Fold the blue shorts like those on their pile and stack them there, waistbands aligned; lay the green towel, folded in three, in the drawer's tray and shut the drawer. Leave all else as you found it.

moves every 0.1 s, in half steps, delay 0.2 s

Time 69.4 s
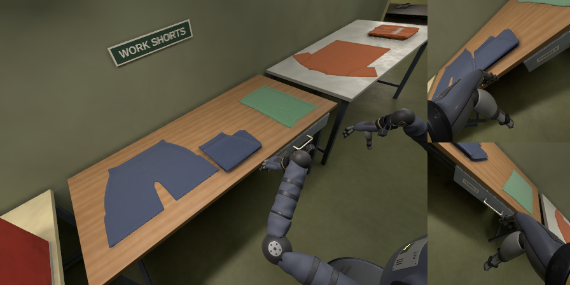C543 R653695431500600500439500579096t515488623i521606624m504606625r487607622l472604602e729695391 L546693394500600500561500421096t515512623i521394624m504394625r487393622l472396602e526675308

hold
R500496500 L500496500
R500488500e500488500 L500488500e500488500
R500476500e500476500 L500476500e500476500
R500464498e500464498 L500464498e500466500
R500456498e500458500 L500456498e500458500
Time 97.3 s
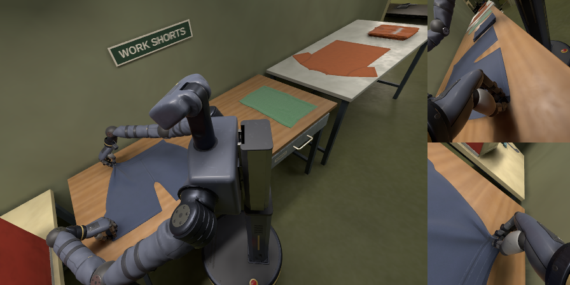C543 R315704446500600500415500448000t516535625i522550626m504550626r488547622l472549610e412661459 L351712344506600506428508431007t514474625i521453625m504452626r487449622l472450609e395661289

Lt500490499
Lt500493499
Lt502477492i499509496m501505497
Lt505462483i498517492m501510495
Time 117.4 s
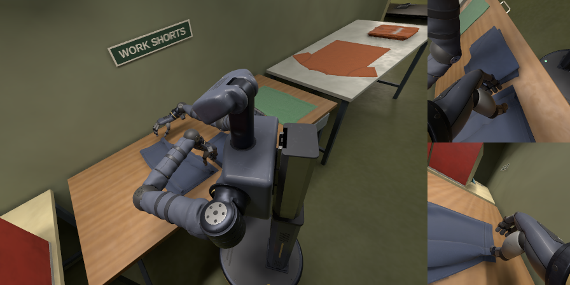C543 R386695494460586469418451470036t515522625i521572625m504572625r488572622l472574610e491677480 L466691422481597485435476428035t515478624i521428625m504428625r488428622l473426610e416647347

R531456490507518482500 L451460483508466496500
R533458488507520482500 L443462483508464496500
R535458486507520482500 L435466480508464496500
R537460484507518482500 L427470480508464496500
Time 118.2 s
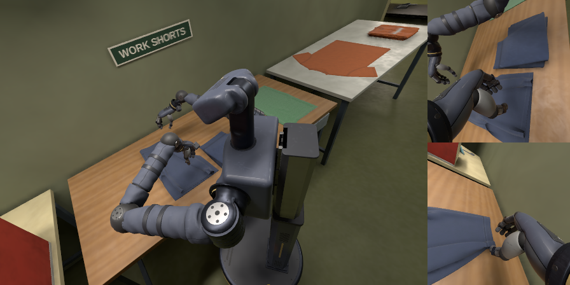C543 R400678490478597488403477489036t515522625i521572625m504572625r488572622l472574610e506668490 L443676416494599491478489403035t515478624i521428625m504428625r488428622l473426610e407640325

R541480478505516484500 L409488477506470498500
R541486480507514484500 L411490479506472498500
R539490480507514486500 L415492481506472498500e500498460
R537492482505512486500 L421496481506476498500e500494462
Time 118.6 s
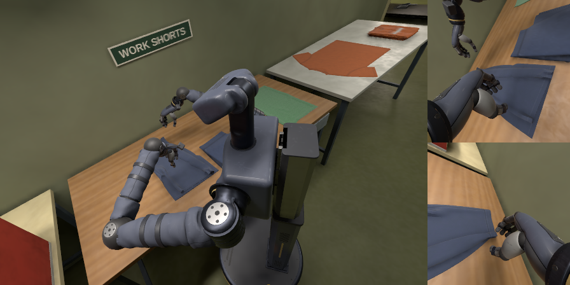C543 R410673486489599495401489502036t515522625i521572625m504572625r488572622l472574610e510664493 L424672411498600495502495400035t515478624i521428625m504428625r488428622l473426610e406640313

R533496484503510488500 L427498482506480498500e502498470
R521496489502508492500 L451500487504486498500
R508498494
L496500500
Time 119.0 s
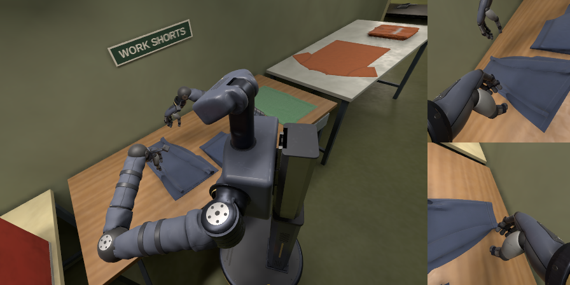C543 R418671482498600499401498511036t515522625i521572625m504572625r488572622l472574610e512661495 L407671407500600499520499402035t515478624i521428625m504428625r488428622l473426610e406639306

hold
Rt500498500i500501500m500501500r500502500l500502500
R499502488500502500500t500490500i500510500m500510500r500510500l500510500 L498500496
R498506474500506500500t500482500i500518500m500518500r500518500l500518498 L494500492
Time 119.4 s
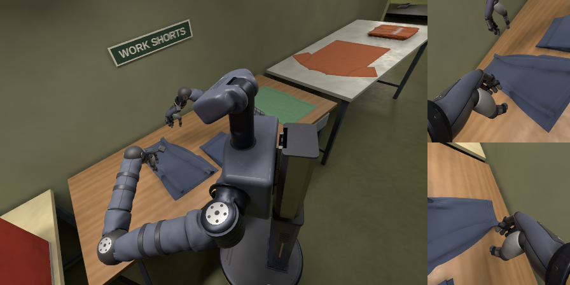C543 R419671482500600500401500512036t515522625i521572625m504572625r488572622l472574610e512660495 L404671407500600500522500403035t515478624i521428625m504428625r488428622l473426610e407640305

R494510462500510500500t500476499i500523500m500522500r500523500l500521495 L491500487500502500500
R493512455500512500500t500476498i500523499m500524500r500523500l500520493 L489500487
R493516453500512500500 L489500485500502500500
R493518451500512500500t500492499r500508499 L487500485
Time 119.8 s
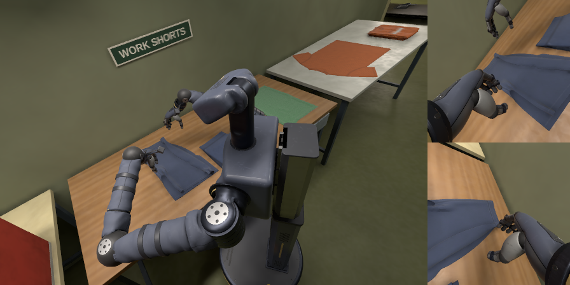C543 R419672477500600500401500517071t515504625i521591626m504590626r488591622l472592608e510662494 L403671405500600500522500402035t515478624i521428625m504428625r488428622l473426610e407640303

R493522449500514500500 L485500483500502502500
R493524449500516500500 L485500483
R493528449500516500500 L485500481500502500500
R493530451500516500500 L483500481500504500500
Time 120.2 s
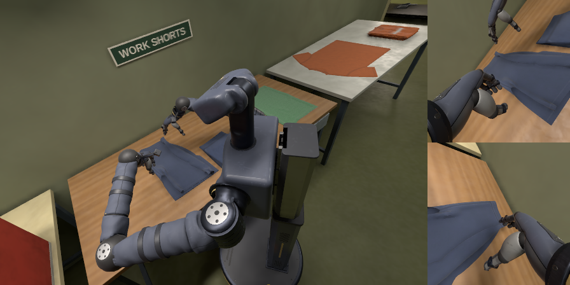C543 R417676467500600500403500526096t515488623i521605624m504606626r487607621l472604602e504666491 L400671402500600500521500402035t515478624i521428625m504428625r488428622l473426610e407640300

R493534453500516500500 L483498481
R493536455500518500500 L483498481500502500500
R494538460500518498500 L481500479500502500500
R494538464500518498500 L481500479
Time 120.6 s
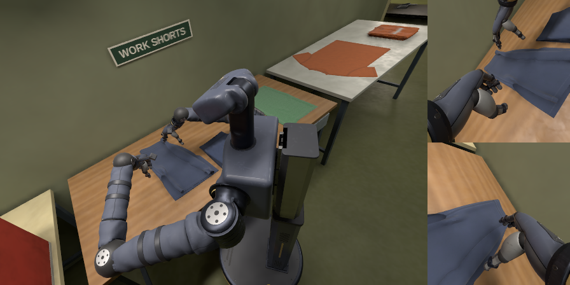C543 R415683456499600500407500538096t515488623i521605624m504606626r487607621l472604602e498672486 L397671398499600500519500402035t515478624i521428625m504428625r488428622l473426610e408640297

R492540467500516500500 L483500481500502500500
R494540470500516500500 L483500481498504500500
R495540476500516500500 L485500481
R495540478500514500500 L485498481500502500500
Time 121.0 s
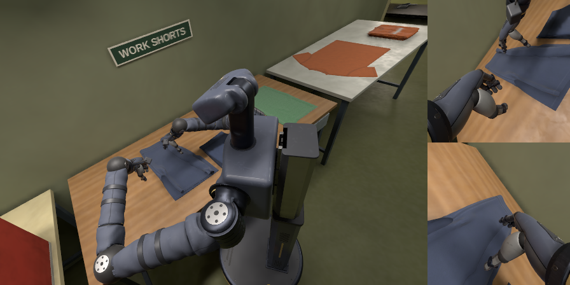C543 R414691448500600500413500549096t515488623i521605624m504606626r487607621l472604602e494678480 L393671394500600500517500402035t515478624i521428625m504428625r488428622l473426610e408640293

R495542482500510500500 L485500483
R495542484500510502500 L485500483500502500500
R497544488500508502500 L487500485
R497542490502508502500 L487500485500502500500
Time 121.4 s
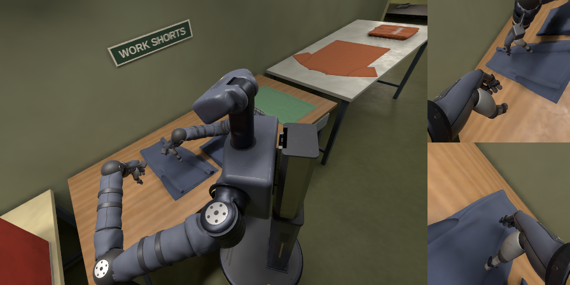C543 R412700444500600500419500558096t515488623i521605624m504606626r487607621l472604602e492683474 L390671390500600500516500401035t515478624i521428625m504428625r488428622l473426610e409641291

R498540492502506500500 L489500487500502500500
R498534492500506500500 L491500487
R498522496500504500500 L494500492
R500510498
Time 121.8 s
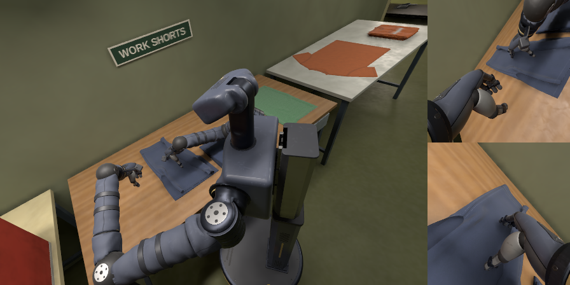C543 R412709441499600501422499563096t515488623i521605624m504606626r487607621l472604602e493687471 L387671387500600500514500401035t515478624i521428625m504428625r488428622l473426610e410641289

hold
hold
Re498494506
R500498500e493480520
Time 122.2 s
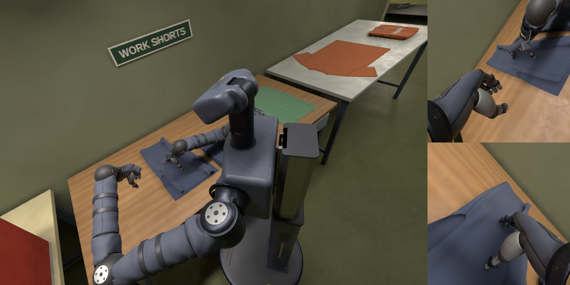C543 R412712441499600501423499564096t515488623i521605624m504606626r487607621l472604602e494688470 L386671386500600500514500401035t515478624i521428625m504428625r488428622l473426610e410641288

Re486462535
Re481450543
Re480446541
Re480444537
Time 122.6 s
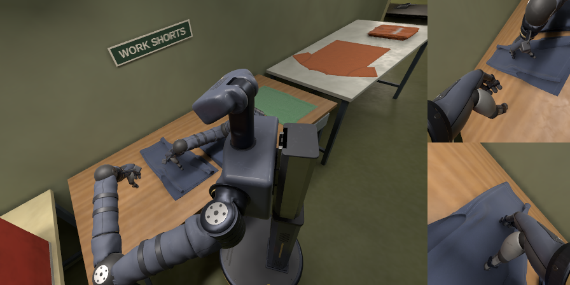C543 R412711441499600501423499564096t515488623i521605624m504606626r487607621l472604602e492684474 L386671386500600500514500401035t515478624i521428625m504428625r488428622l473426610e410641288

Re480444533
Re480444529
Re487460519
hold
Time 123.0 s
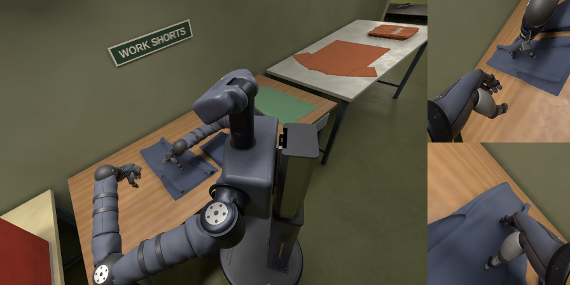C543 R411711441499600501423498564096t515488623i521605624m504606626r487607621l472604602e488673482 L386671386500600500514500401035t515478624i521428625m504428625r488428622l473426610e410641288

L500500500
R500500500
hold
hold
R508500506
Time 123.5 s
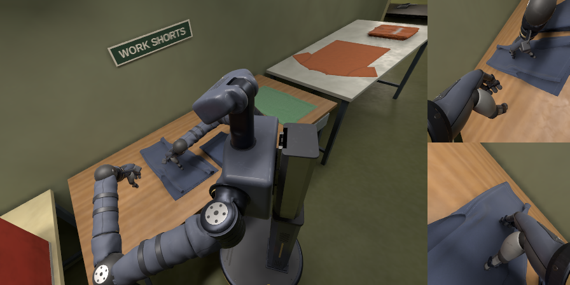C543 R411711441499600501423499564096t515488623i521605624m504606626r487607621l472604602e486667484 L386671386500600500514500401035t515478624i521428625m504428625r488428622l473426610e410641288

R519500513
R527500520
R527500520
R527500520
R527500518
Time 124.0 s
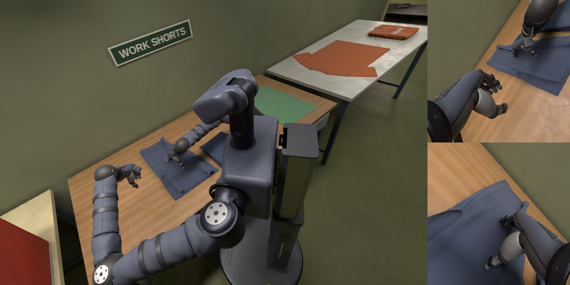C543 R415712443499600501423499564096t515488623i521605624m504606626r487607621l472604602e490667486 L386671386500600500514500401035t515478624i521428625m504428625r488428622l473426610e410641288

R525500518
R525500520500502500500
R527500520
R527502520
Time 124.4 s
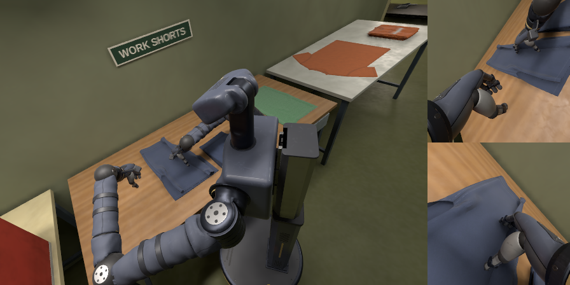C543 R420712447499600501423499564096t515488623i521605624m504606626r488607621l472604602e496665490 L386671386500600500514500401035t515478624i521428625m504428625r488428622l473426610e410641288

R525500518
R525500520
R517500513
hold
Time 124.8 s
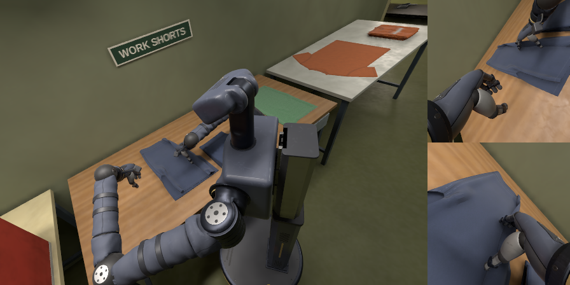C543 R426712451499600501424499565096t515488623i521605624m504606626r488607621l472604602e503663493 L386671386500600500514500401035t515478624i521428625m504428625r488428622l473426610e410641288

hold
hold
hold
hold
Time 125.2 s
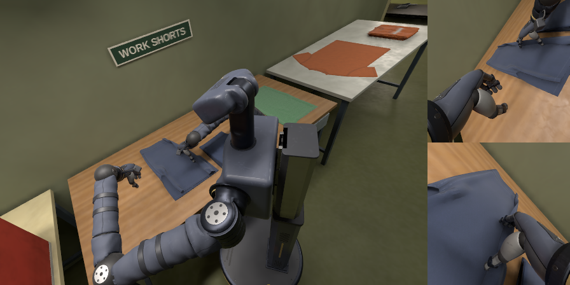C543 R428712453499600501424499565096t515488623i521605624m504606626r488607621l472604602e505661494 L386671386500600500514500401035t515478624i521428625m504428625r488428622l473426610e410641288

R510500507
R519500515e519480511
R525500518
R523500517
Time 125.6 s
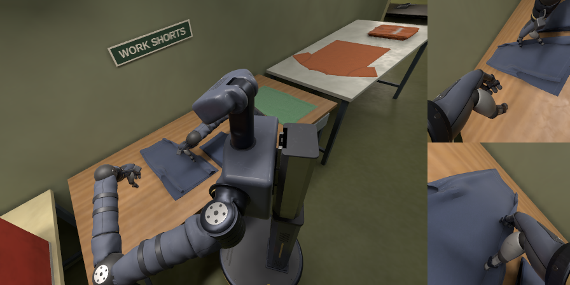C543 R429712454499600501424499565096t515488623i521605624m504606626r488607621l472604602e506661494 L386671386500600500514500401035t515478624i521428625m504428625r488428622l473426610e410641288

R523500517
R523500517
R523500517
R521498517
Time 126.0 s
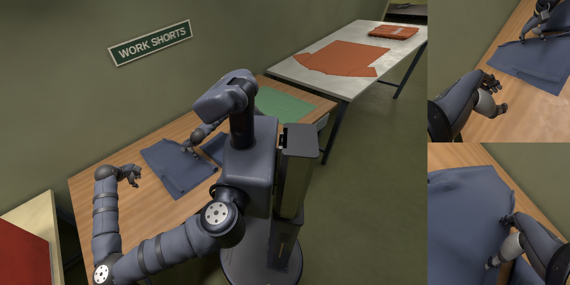C543 R434712458499600501424498565096t515488623i521605624m504606626r488607621l472604602e512657497 L386671386500600500514500401035t515478624i521428625m504428625r488428622l473426610e410641288

R521496517
R521496515
R513496511
hold
